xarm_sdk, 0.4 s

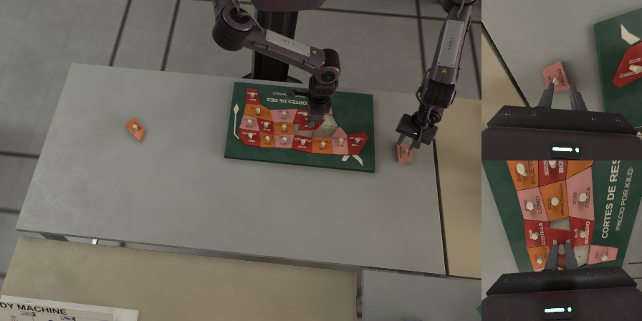R 436 68 72, 0 -1 -100, -99 13 0, 12. L 531 377 55, 0 0 -100, -51 -86 1, 30. Base. Camera 1201 -224 1345, -44 3 -90, 6 100 1
right.set_servo_cartesian([436.3, 67.9, 71.9, 179.8, -0.4, -97.7])
right.set_gripper_position(94)
left.set_servo_cartesian([530.7, 376.7, 55.1, 179.7, 0.1, -30.9])
left.set_gripper_position(235)
base.move(0.0, 0.0, 0.0)

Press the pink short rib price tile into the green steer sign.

right.set_servo_cartesian([445.9, 121.9, 66.4, 180.2, 0.0, -95.9])
right.set_gripper_position(0)
left.set_servo_cartesian([538.6, 390.7, 50.9, 180.2, -0.2, -27.9])
base.move(0.2, -0.2, 0.0)
